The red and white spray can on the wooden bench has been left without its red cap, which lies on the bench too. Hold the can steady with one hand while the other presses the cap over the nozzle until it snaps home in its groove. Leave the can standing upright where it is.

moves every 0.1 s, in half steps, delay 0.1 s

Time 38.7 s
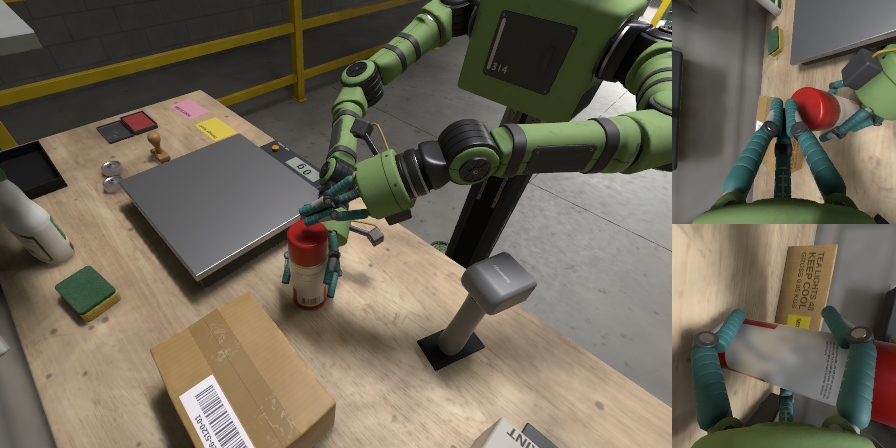C544 R497625340484534408544419462090e519587459 L496586345413550499525544587005e615553355

L500516498
L500526498
L500532498
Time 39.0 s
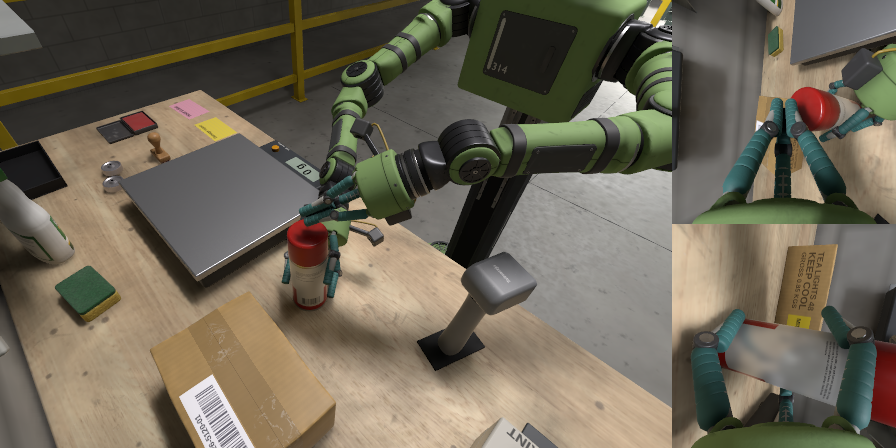C544 R497625340484534408544419462090e519587459 L496587345413550499524544587005e615554355

L498526500
L498518500
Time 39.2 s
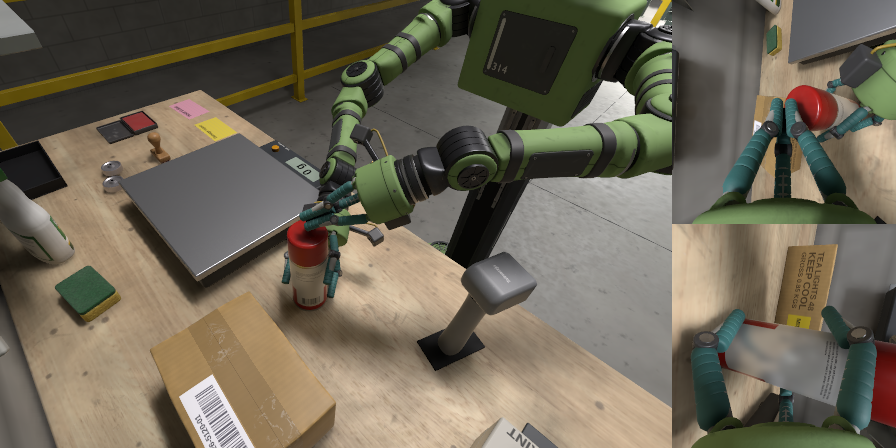C544 R497625340484534408544419462090e519587459 L496590345413550499525544587005e614555355

hold
hold
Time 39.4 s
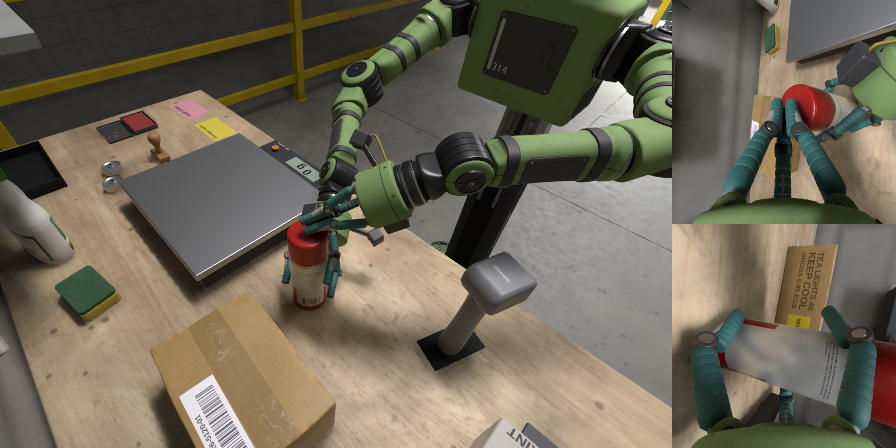C544 R497625340484534408544419462090e519587459 L496591345413550499525544587005e614556355

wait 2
L500504500
L500508500
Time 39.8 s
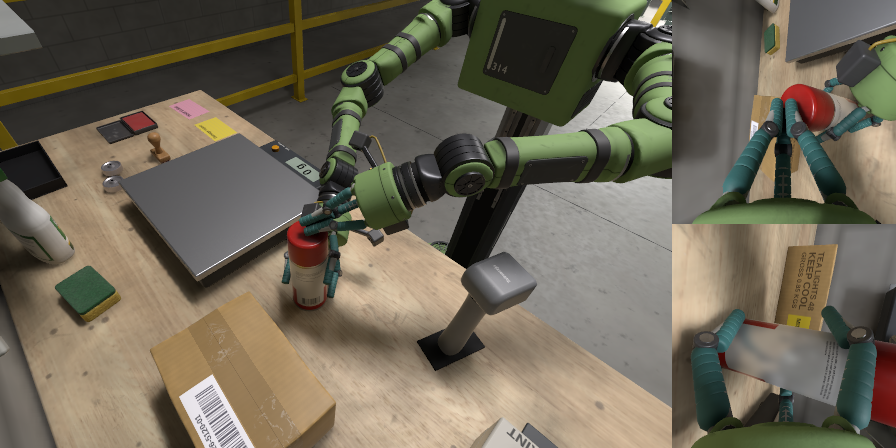C544 R497625340484534408544419462090e519587459 L496591345413550499524544587005e614556355

L500514500
L500516500
